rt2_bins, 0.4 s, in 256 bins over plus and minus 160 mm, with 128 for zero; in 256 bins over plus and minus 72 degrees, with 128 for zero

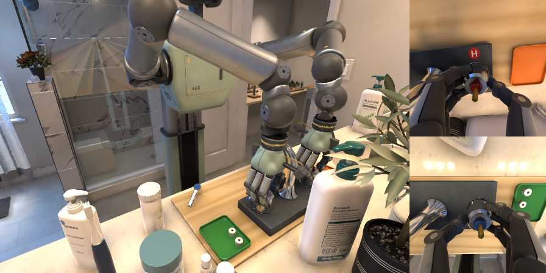R 558 -89 84, 0 -2 -100, 8 -100 2, 41, tips 0 -26 144, 23 21 145, 0 32 147, -23 20 146. L 559 114 83, -1 -1 -100, 19 98 -2, 40, tips 0 26 144, 23 -21 145, 0 -31 147, -23 -20 145. Base. Camera 863 -469 467, -77 48 -41, 53 85 -1

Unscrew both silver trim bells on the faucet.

0 127 127 128 128 128 208 203 128 128 128 128 128 128 128 128 128 128 128 128 127 128 129 128 128 209 204 128 128 128 128 128 128 128 128 128 128 128 128 128 128 128
